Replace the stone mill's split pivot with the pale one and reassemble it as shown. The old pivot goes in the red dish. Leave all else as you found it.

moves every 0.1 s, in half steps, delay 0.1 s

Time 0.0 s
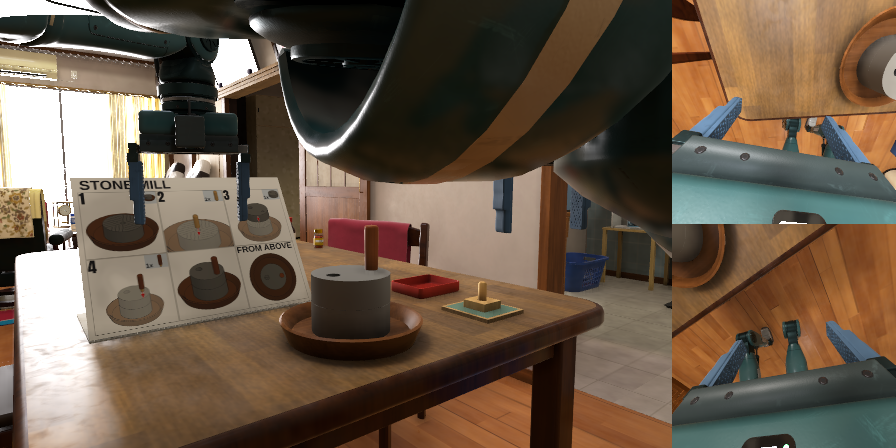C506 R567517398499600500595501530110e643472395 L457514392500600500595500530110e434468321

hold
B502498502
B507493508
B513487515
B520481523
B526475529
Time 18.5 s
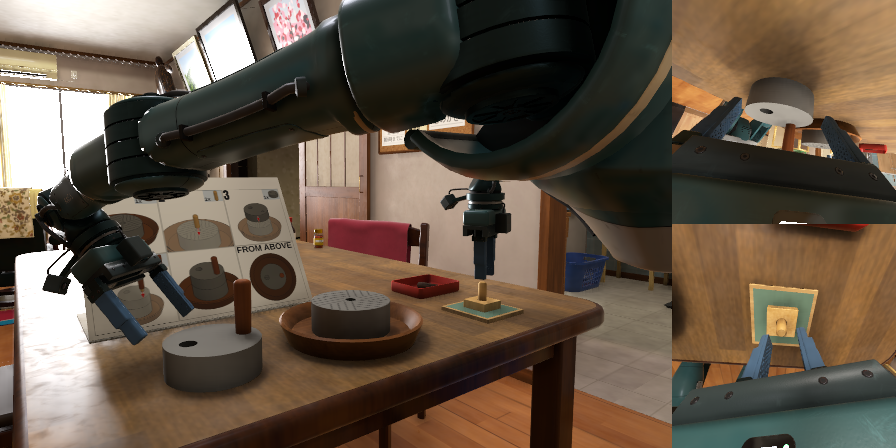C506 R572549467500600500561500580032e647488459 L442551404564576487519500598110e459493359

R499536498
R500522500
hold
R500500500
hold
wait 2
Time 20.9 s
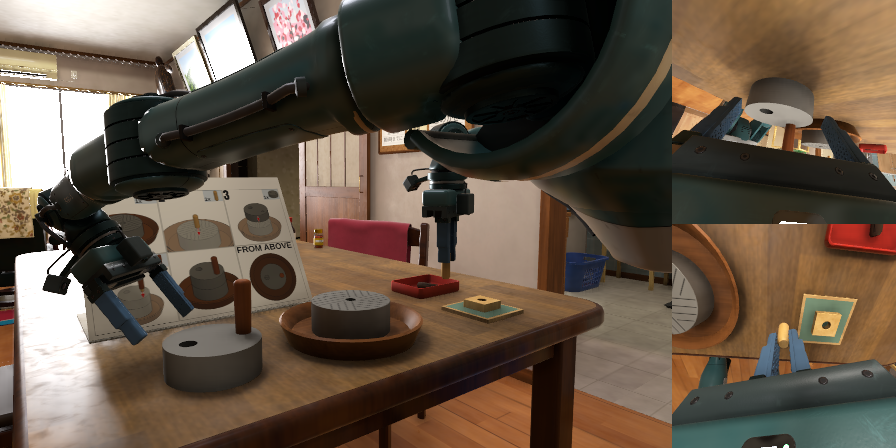C506 R548537455500600500561500580015e623487464 L442551404564576487519500598110e459493359

R404490450
R403494453
R403500453
R406504453
R409504453
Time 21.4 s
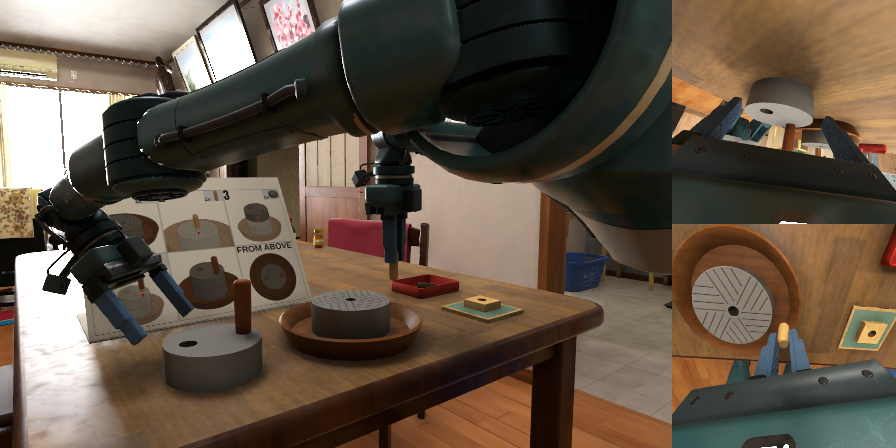C506 R523535442500600500561500580015e595486461 L442551404564576487519500598110e458493359

R425510463
R452518477
R477518491
hold
hold
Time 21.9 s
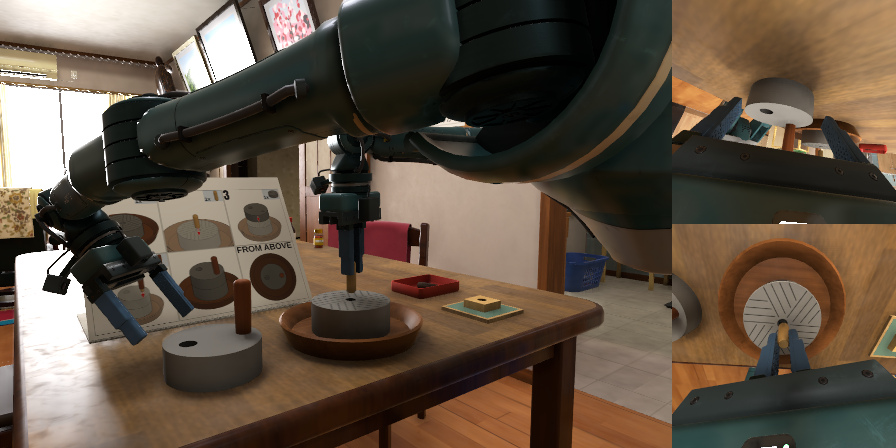C506 R506538433500600500561500580015e579487453 L442551404564576487519500598110e458493359

hold
R502506499
R503514497
R502518499
R500518500
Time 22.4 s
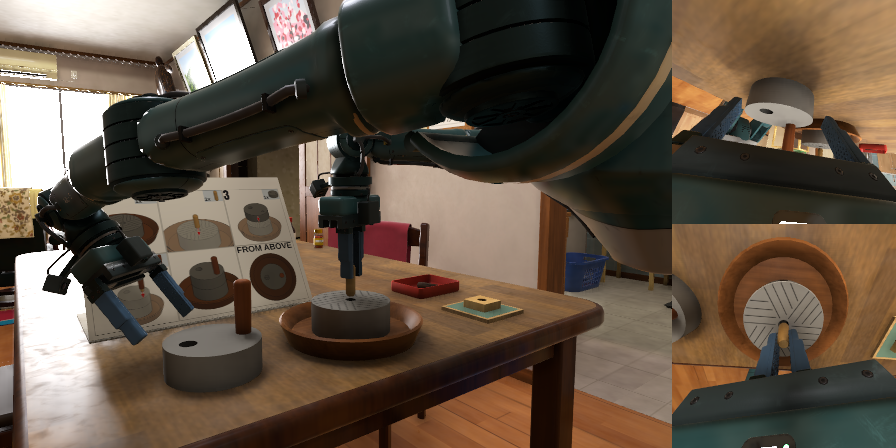C506 R506540433500600500560500580015e579488453 L442551404564576487519500598110e458493359

R500522500
R500526500
R500528500
R500526500
R500516500
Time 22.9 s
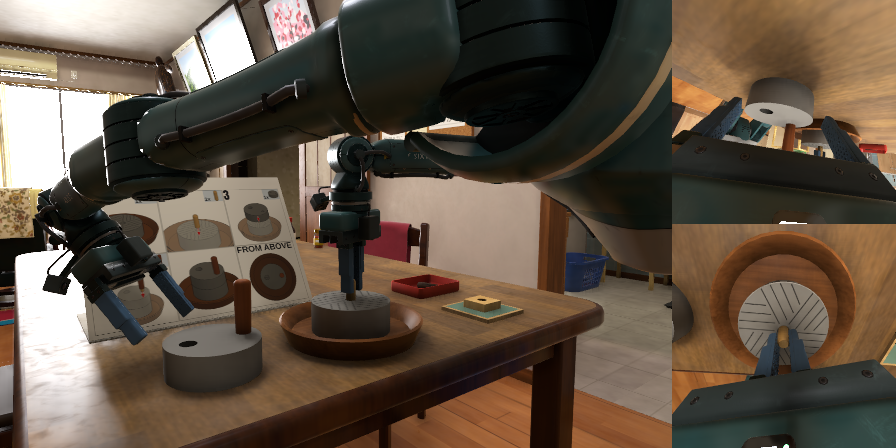C506 R506546433500600500561500580015e579491453 L442551404564576487519500598110e458493359

hold
hold
R500502500500500500540
R500496500500500500540
R500480500500500500540
